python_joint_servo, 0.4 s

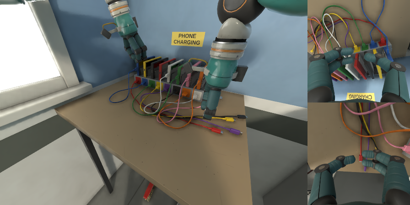R joints 89 22 -77 75 83 -83 68, 477 32 59, 0 0 -100, 100 6 0, 14, tips 0 -16 129, 12 15 130, -12 15 130. L joints 63 65 -39 87 81 -84 -87, 561 317 154, 23 -17 -96, 47 88 -4, 23, tips 0 21 129, 12 -20 131, -12 -19 131. Torso joints 477. Base. Head 29 32. Camera 187 43 252, 74 40 -53, 48 -88 0
right.servo_j([1.554, 0.390, -1.344, 1.315, 1.442, -1.447, 1.181])
right.gripper.move(0.014)
right.move_thumb(0.000, -0.016, 0.129)
right.move_index(0.012, 0.015, 0.130)
right.move_middle(-0.012, 0.015, 0.130)
left.servo_j([1.093, 1.141, -0.687, 1.523, 1.414, -1.459, -1.517])
left.gripper.move(0.023)
left.move_thumb(0.000, 0.021, 0.129)
left.move_index(0.012, -0.020, 0.131)
left.move_middle(-0.012, -0.019, 0.131)
torso.move(0.477)
base.move(0.000, 0.000, 0.000)
head.move(0.498, 0.562)

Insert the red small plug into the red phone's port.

right.servo_j([1.531, 0.300, -1.361, 1.182, 1.411, -1.403, 1.088])
left.servo_j([1.108, 1.121, -0.678, 1.608, 1.479, -1.501, -1.648])
left.move_thumb(0.000, 0.021, 0.130)
